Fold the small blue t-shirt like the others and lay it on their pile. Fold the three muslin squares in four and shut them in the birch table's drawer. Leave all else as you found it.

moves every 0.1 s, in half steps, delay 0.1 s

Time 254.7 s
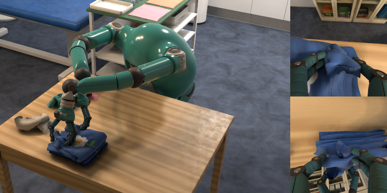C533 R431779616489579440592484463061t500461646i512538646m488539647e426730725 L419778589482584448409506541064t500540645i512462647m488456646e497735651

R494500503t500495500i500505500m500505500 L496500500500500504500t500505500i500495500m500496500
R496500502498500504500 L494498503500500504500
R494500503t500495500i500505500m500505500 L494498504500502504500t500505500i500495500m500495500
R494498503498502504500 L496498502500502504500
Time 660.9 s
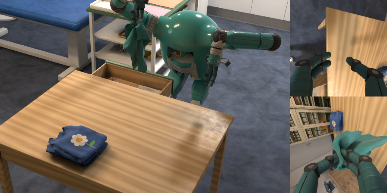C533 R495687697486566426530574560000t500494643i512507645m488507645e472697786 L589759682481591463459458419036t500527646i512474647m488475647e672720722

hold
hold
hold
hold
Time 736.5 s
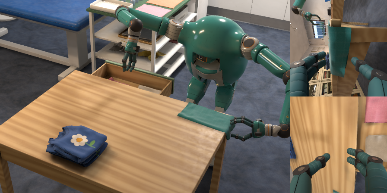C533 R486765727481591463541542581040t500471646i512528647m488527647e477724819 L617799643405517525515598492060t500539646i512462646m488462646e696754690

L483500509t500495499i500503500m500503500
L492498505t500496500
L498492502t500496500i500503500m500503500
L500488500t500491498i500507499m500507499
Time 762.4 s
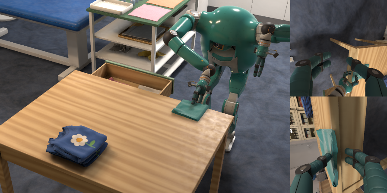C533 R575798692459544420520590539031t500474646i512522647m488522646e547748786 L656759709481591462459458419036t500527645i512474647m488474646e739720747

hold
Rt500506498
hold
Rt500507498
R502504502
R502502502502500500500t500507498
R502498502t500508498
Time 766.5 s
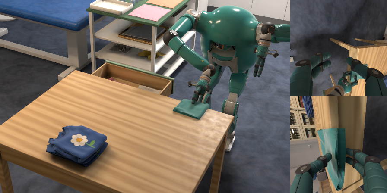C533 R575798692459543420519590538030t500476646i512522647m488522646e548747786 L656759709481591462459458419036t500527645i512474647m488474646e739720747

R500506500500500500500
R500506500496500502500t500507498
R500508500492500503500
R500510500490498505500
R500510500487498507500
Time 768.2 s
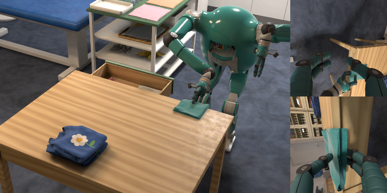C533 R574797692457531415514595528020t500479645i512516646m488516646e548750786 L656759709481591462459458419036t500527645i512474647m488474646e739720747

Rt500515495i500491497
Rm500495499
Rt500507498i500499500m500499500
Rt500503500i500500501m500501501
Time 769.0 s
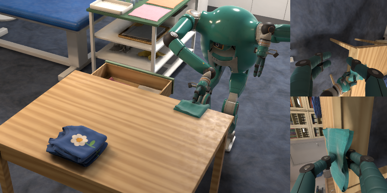C533 R575797692457531415514595527007t500486643i512510645m488511645e548750786 L656759709481591462459458419036t500527645i512474647m488474646e739720747

Rt500499501i500502501
Rt500499501
hold
Rt500499501i500501500
hold
Rt500498501i500501500
Rm500501500
Rm500501501
hold
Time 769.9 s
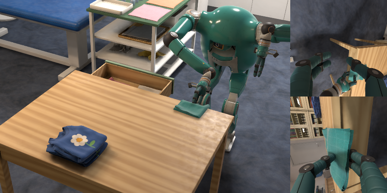C533 R575797692457531415514595527012t500484644i512513646m488513646e548750786 L656759709481591462459458419036t500527645i512474647m488474646e739720747

hold
hold
hold
hold
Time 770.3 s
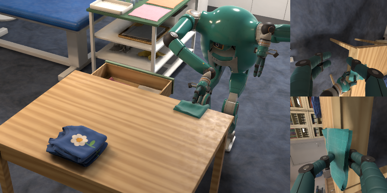C533 R575797692457531415514595527014t500482645i512513646m488514647e548750786 L656759709481591462459458419036t500527645i512474647m488474646e739720747

hold
hold
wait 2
R498500498504500500500t500505499i500498500m500498499
R500494500508500497500t500510497i500494498m500494498
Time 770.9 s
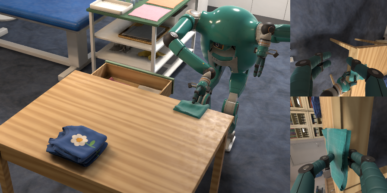C533 R575797692457532415514595528014t500482645i512513646m488514646e548750786 L656759709481591462459458419036t500527645i512474647m488474646e739720747

R500490500510500495500t500515494i500490496m500490496
R500490500510500495500t500514494i500491496m500491496
R500490502508500495500m500493498
R500490502508500495500i500494498m500494498
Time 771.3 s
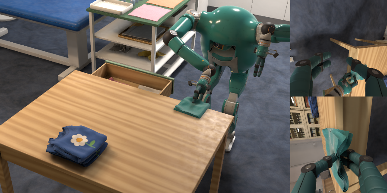C533 R575795692458538417517592534000t500490643i512507644m488508644e547747786 L656759709481591462459458419036t500527645i512474647m488474646e739720747

R500492500
Rt500509497
R500500500
Rt500509496
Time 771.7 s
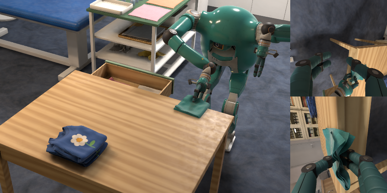C533 R575794693459540418518591536000t500490643i512507644m488507644e547746786 L656759709481591462459458419036t500527645i512474647m488474646e739720747

Rt500510496i500493498m500494498
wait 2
R500494500502500500500i500492497m500493498
R500486502502500498500t500511495m500493497
R500476504504498496500
R501468506504496496500i500491497m500493497
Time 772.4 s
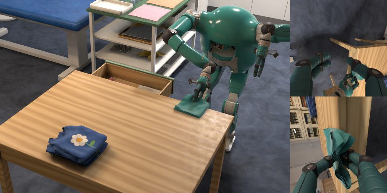C533 R575792693459542419519591537000t500491644i512508645m488506645e546744787 L656759708481591462459458419036t500527645i512474647m488474646e739720747

R501464508504496496500
R501466512506498496500
R501464514505498494500i500491496e491468509
R501460514503500494500
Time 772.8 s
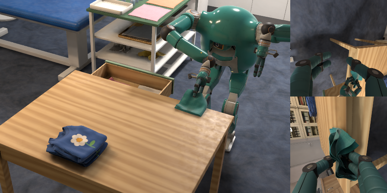C533 R575784695463546419521589541000t500491644i512507646m488506645e543738789 L656759709481591462459458419036t500527645i512474647m488474646e739720747

R500458520505504494500
R496454528507508493500
R495452535505512492500
R491454537505512492500
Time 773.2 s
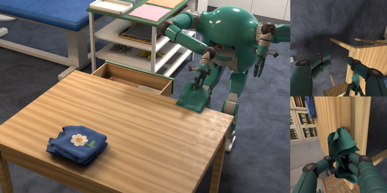C533 R575775700463551423527586543000t500491644i512507646m488506645e540731792 L656759708481591462459458419036t500527645i512474647m488474646e739720747

R489458539507512491500
R483464540507512491500
R481472538505512494500
R475482534503514494500
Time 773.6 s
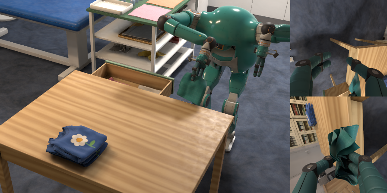C533 R573767708460556427536582544000t500491644i512507646m488506645e538727795 L656759709481591462459458419036t500527645i512474647m488474646e739720747

R469488535503518494500
R461490535502520496500
R453492538502522498500e482486522
R447492541502522496500
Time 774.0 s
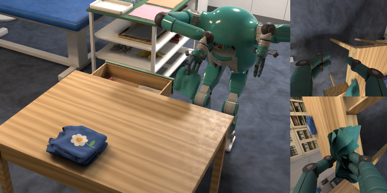C533 R565764717453560435545580540000t500491644i512507646m488506645e533724800 L656759708481591462459458419036t500527645i512474647m488474646e739720747

R441492543502522496500
R437494543502522496500
R434496546502522496500
R430496546500520498500
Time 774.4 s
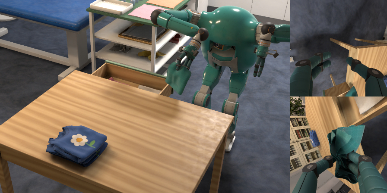C533 R552763726445562444554578533000t500491644i512507646m488507645e526723808 L656759709481591462459458419036t500527645i512474647m488474646e739720747

R428496546500520498500
R426496548502522496500e470494547
R428496546502522496500e472490549
R428496544502522496500
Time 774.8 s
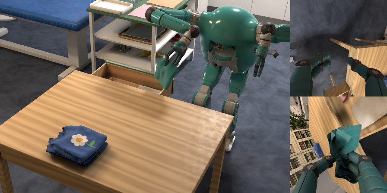C533 R536762737439563453560576524000t500491644i512507646m488507645e519722818 L656759708481591462459458419036t500527645i512474647m488474646e739719747

R429500544502522496500
R429500542502522496500
R433498540502520498500
R435498538500518498500
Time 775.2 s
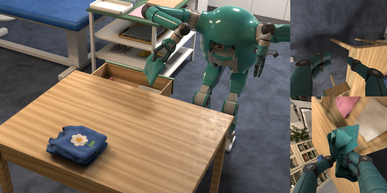C533 R520762746434566464565574515000t500491644i512507646m488507645e514723827 L656759709481591462459458419036t500527645i512474647m488474646e739719747

R435500540500518498500
R431500540500518498500
R431500540500518498500
R431500540500518498500
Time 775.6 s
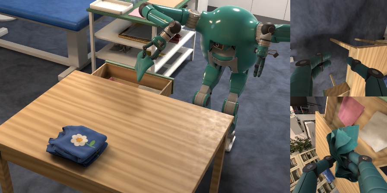C533 R506762755431567473568573506000t500491644i512507646m488507645e510724837 L656759709481591462459458419036t500527645i512474647m488474646e739719747

R433500540500518498500e491498541
R433500540500518498500e493496539
R431498540500518498500
R431500538500518498500
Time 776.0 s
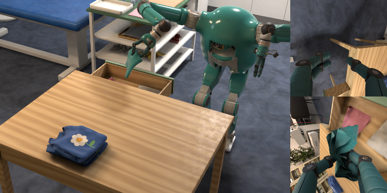C533 R493762763429568481569572498000t500491644i512507646m488507645e509724843 L656759709481591462459458419036t500527645i512474647m488474646e739720747

R433500538500518498500
R433500536500516498500
R435500536500516498500
R437500535500518500500
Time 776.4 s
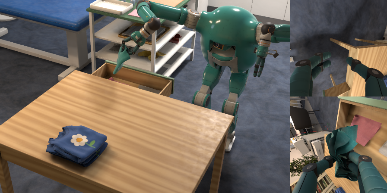C533 R476762772429569491570570488000t500491643i512507646m488507645e507726851 L656759709481591462459458419036t500527645i512474647m488474646e739720747

R437500534500518500500
R438500531500518498500
R440500531500516498500
R442500529500512498500
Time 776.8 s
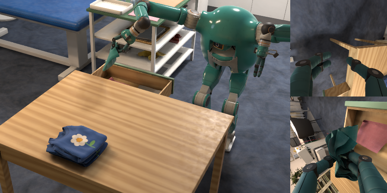C533 R463762779429570501569570479000t500491643i512507646m488507645e507727853 L656759709481591462459458419036t500527645i512474647m488474646e739720747

R442502529500510500500e501496510
R444504529500508500500
R446506527500508500500
R448510527500508500500
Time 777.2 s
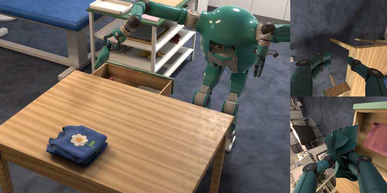C533 R450762786430571506568569474000t500491643i512507646m488506645e507727854 L656759709481591462459458419036t500527645i512474647m488474646e739720747

R450510524498508500500
R450510524498506500500
R452512524500506500500
R454512524500508500500
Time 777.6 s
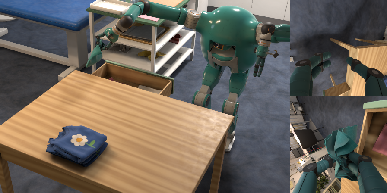C533 R439765791430571509566569470000t500491643i512507646m488507645e507728855 L656759709481591462459458419036t500527645i512474647m488474646e739720747

R463510519500506500500
R475506512500504500500
R486502505
hold
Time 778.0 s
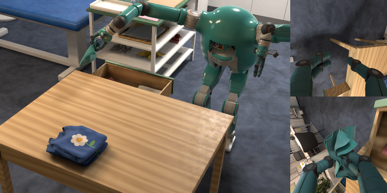C533 R432767795431572512565568467000t500492643i512507646m488507645e506729853 L656759709481591462459458419036t500527645i512474647m488474646e739720747

R500500502
hold
hold
hold
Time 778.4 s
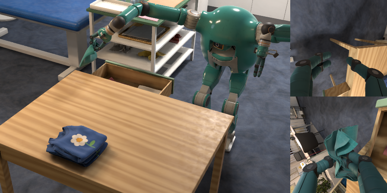C533 R432767795431571512565568467000t500492643i512507646m488507645e506729854 L656759709481591462459458419036t500527645i512474647m488474646e739720747

hold
hold
hold
hold
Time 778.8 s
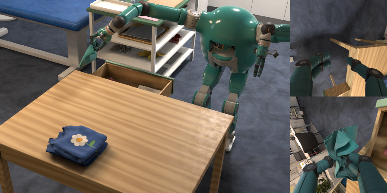C533 R432767795431571512565568467000t500492643i512507646m488507645e506729854 L656759709481591462459458419036t500527645i512474647m488474646e739720747

hold
hold
hold
hold
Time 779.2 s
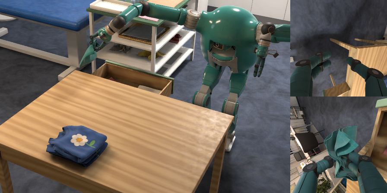C533 R432767795431571512565568467000t500492643i512507646m488507645e506729854 L656759709481591462459458419036t500527645i512474647m488474646e739720747

R500512500
R500528500
R500542500
R500548500
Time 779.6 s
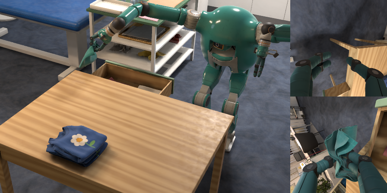C533 R432770795431571512565569467000t500492643i512507646m488507645e506730854 L656759709481591462459458419036t500527645i512474647m488474646e739720747

R500550502498500498500
R502548502
R502542500
R506538497e500502496
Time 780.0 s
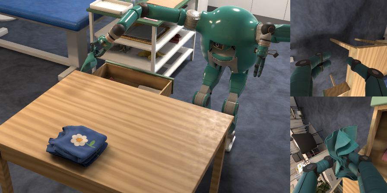C533 R432781795432572512565568466000t500492643i512507646m488507645e506733854 L656759709481591462459458419036t500527645i512474647m488474646e739720747

R513534493502500502500
R523530488
R529528485502500500500
R531524483502502500500
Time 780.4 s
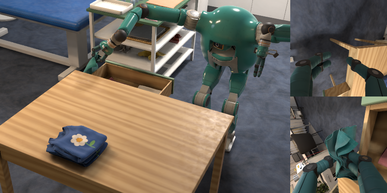C533 R436788794431571512565569467000t500492643i512507646m488507645e505734853 L656759708481591462459458419036t500527645i512474647m488474646e739720747

R531518483502502502500
R531514483504502504500
R531510483504502504500
R531510483504500504500
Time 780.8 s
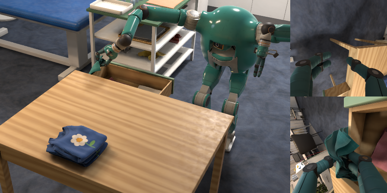C533 R442792790430570515563571468000t500492643i512507646m488506645e506735849 L656759709481591462459458419036t500527645i512474647m488474646e739720747

R531510483502500504500
R531512483502502504500
R531514481504504504500
R529514482506504505500
